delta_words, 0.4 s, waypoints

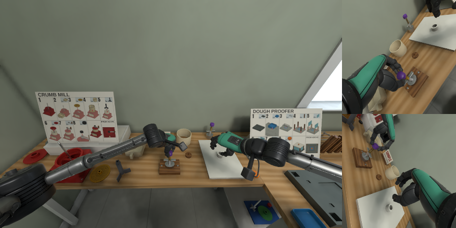R 219 423 352, 0 93 38, -68 -28 68, 29, tips 15 25 124, 24 69 125, 7 69 126, -9 40 66, -21 39 59. L -6 462 370, -1 100 0, -40 0 -92, 22, tips 15 -28 124, 23 -65 126, 6 -65 125, -10 -41 59, -21 -41 53. Base. Camera 596, 0 54 84, 100 0 0

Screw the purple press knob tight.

R away 1 open 1t500499500i500499500m500501500r500500499l500501500 L down 1 away 1 cw 48 close 14t500491498i500504499m500503499r500499498l500499498 B500500500
